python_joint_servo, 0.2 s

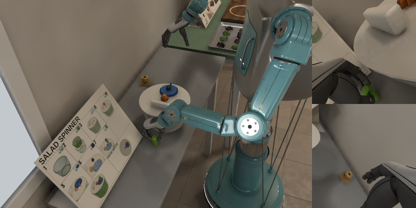R joints 83 66 -108 132 31 -65 84, 395 -251 217, 0 0 -100, 100 0 0, 94, tips 15 -8 124, 24 101 126, 6 101 125. L joints 21 30 -38 86 24 -50 19, 485 211 43, -1 0 -100, -97 26 1, 18, tips 15 -30 124, 24 -64 125, 6 -63 125. Torso joints 483. Base. Camera 371 1077 1006, 8 -74 -66, -100 -6 -6
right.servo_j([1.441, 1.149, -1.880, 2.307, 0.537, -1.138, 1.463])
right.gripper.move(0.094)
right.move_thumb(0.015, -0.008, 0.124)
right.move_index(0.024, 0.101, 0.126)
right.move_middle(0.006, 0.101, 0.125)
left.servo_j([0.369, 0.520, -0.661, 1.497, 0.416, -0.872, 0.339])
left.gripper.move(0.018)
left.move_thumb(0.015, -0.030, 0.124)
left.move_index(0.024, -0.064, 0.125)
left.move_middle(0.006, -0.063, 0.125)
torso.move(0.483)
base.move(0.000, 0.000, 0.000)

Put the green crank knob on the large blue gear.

right.move_thumb(0.016, -0.007, 0.125)
right.move_middle(0.006, 0.102, 0.125)
left.servo_j([0.373, 0.534, -0.654, 1.539, 0.424, -0.908, 0.347])
left.gripper.move(0.003)
left.move_thumb(0.017, -0.047, 0.118)
left.move_index(0.022, -0.055, 0.122)
left.move_middle(0.006, -0.053, 0.121)
